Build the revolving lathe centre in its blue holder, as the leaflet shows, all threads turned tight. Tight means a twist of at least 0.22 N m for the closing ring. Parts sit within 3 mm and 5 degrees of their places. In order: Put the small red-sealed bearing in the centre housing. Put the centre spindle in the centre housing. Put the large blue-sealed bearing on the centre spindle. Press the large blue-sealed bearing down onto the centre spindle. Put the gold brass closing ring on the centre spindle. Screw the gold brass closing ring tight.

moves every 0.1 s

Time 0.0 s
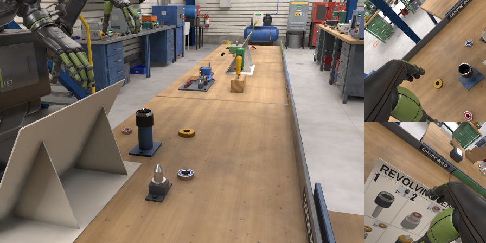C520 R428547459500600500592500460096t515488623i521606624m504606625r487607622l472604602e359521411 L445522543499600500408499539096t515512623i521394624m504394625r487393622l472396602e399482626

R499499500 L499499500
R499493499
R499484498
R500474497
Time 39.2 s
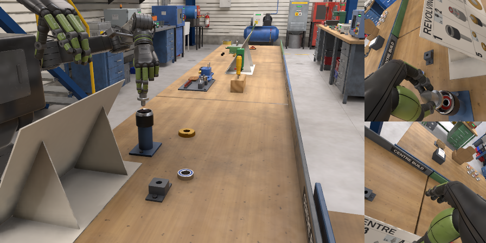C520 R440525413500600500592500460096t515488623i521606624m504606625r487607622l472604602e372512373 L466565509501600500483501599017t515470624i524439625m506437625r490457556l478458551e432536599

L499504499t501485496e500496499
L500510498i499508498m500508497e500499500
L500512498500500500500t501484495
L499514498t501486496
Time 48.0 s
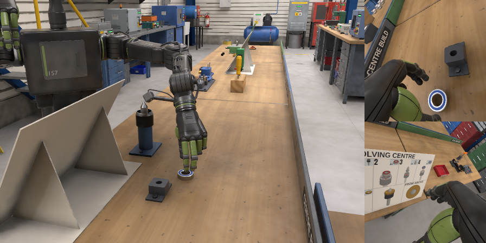C520 R387525474500600500540500409096t515488623i521606624m504606625r487607622l472604602e310512491 L500605461500600500478500597065t515494624i524413626m506413625r490460566l479461559e493547560

hold
hold
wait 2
L500498502
hold
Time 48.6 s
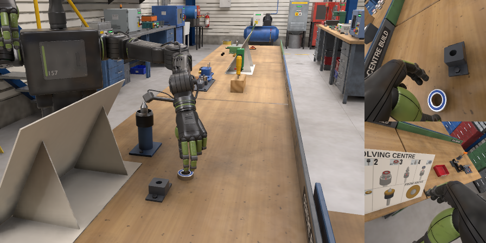C520 R387525474500600500540500409096t515488623i521606624m504606625r487607622l472604602e310512491 L500605461500600500478500598065t515494624i524413626m506413625r490460566l479461559e493547561

hold
hold
L498505502t500495500i500501500m500502500
L497512502t500486500i500506500m500506500r500499498l500500498
L498516502t500493500i500502500m500503500r500499500l500499500e497505498
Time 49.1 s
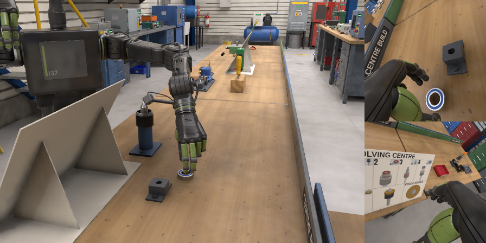C520 R387525474500600500540500409096t515488623i521606624m504606625r487607622l472604602e310512491 L500608461500600500478500598059t515489624i523415626m506415625r490460566l479461559e493548561

L499515502t501485499i500508500m500508499r500500498l500499498
L499512501t500506500i500499500m500499500r500500501l500500501
L498509501i500499500
L499502501
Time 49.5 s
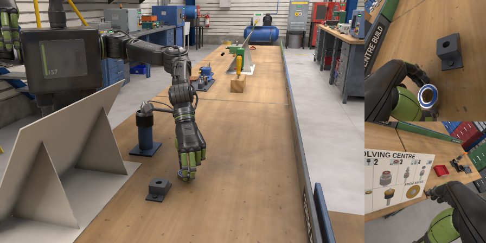C520 R387525474500600500540500409096t515488623i521606624m504606625r487607622l472604602e310512491 L499614461500600500478500598053t515486624i524418626m506418625r490460565l479461559e493550560

Lr500500501
hold
Lt500493500i500506500m500506500
Lt500488500i500512500m500512500
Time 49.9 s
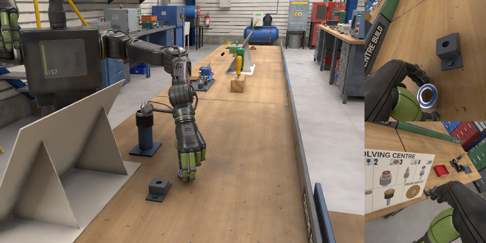C520 R387525474500600500540500409096t515488623i521606624m504606625r487607622l472604602e310512491 L499614461500600500478500598052t515487624i524420626m506419625r490460566l479461559e493550560

hold
Lt500495499i500501499m500502499r500500499
Lt501484497i499505499m500505498r500500497l500500498
Lt502473493i499510497m500510496l501500497
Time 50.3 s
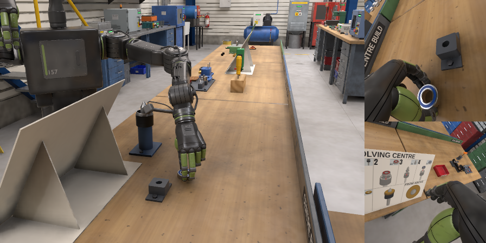C520 R387525474500600500540500409096t515488623i521606624m504606625r487607622l472604602e310512491 L500614461500600500478500598042t515481624i524424625m506424625r490460565l479461559e493550560

Lt502473493i499513498m499513496r500500497
Lt502473493i499515497m499516496r500500497l501499497
Lr500500497
Lm500515496r500500497l500500498
Lt502472492r500500497l500500498
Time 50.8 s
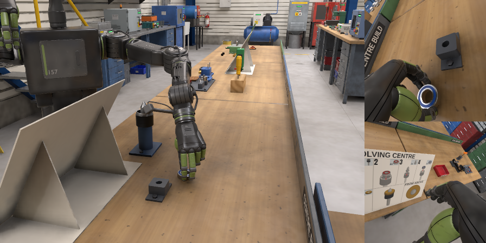C520 R387525474500600500540500409096t515488623i521606624m504606625r487607622l472604602e310512491 L499614461500600500478500598039t515480624i524426625m506425625r490460560l479460555e493550560

L499497501
L499489501r500499497l500499498
L499478502
L498466503
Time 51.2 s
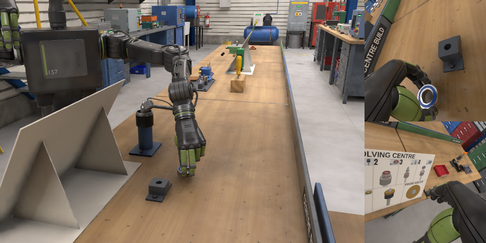C520 R387525474500600500540500409096t515488623i521606624m504606625r487607622l472604602e310512491 L499610461500600500478500598039t515480624i524426625m506425625r490459557l479459552e493548561

L496458506r499499499l500499499
L492452511e508477510
L488450517e509474513
L484452524r500498499e511475520
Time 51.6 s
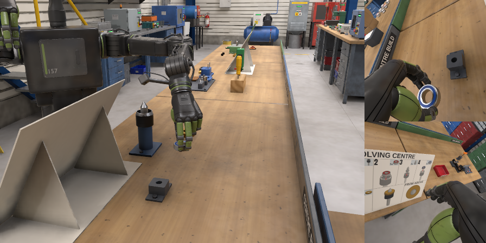C520 R387524474500600500540500409096t515488623i521606624m504606625r487607622l472604602e310511491 L497593465500600500478500598039t515480624i524426625m506425625r490458557l478458552e497538566

L479459530e511480522
L475465536e511483525
L473471540
L471478542
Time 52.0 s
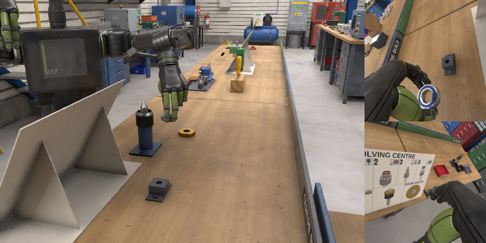C520 R387525474500600500540500409096t515488623i521606624m504606625r487607622l472604602e310512491 L487575480501600500478501598039t515480624i524426625m506425625r490457556l478458551e502531578

L469483543
L469487544
R499499501 L471491542501500501500e505493523
L475493536
